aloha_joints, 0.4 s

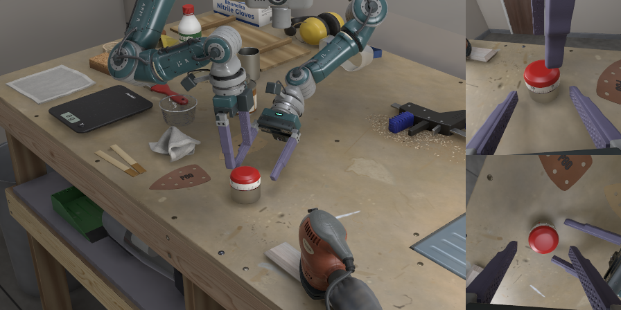R joints -7 34 -4 131 40 -110 0, 230 -234 110, 6 8 -100, -48 88 4, 80. L joints 42 4 -115 79 -37 -25 -89, 223 -185 45, 29 -82 -50, -95 -33 0, 80. Torso joints 743. Camera 1281 -1066 885, -68 53 -51, 63 78 -4
[0.727, 0.062, -2.004, 1.379, -0.638, -0.440, -1.551, 1.00, -0.117, 0.600, -0.071, 2.289, 0.694, -1.915, -0.005, 1.00, 0.743]

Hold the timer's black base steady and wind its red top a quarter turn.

[1.075, 0.084, -2.199, 1.800, -0.081, -0.721, -1.724, 1.00, -0.529, 0.661, 0.396, 2.354, 1.034, -1.585, -0.234, 1.00, 0.743]
